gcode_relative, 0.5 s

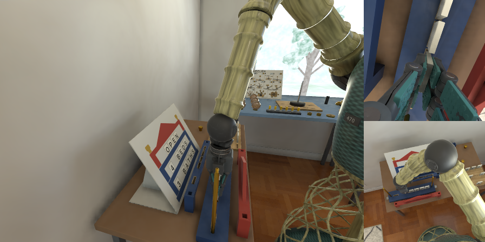R 616 102 64, -1 -1 -100, -99 15 1, 7. Camera 671 581 515, 13 -91 -39, -99 -13 -2

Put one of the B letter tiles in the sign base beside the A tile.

G91 G1 X-1.4 Y-0.6 Z-9.5 A0.1 B-1.1 C0.0 S0.3
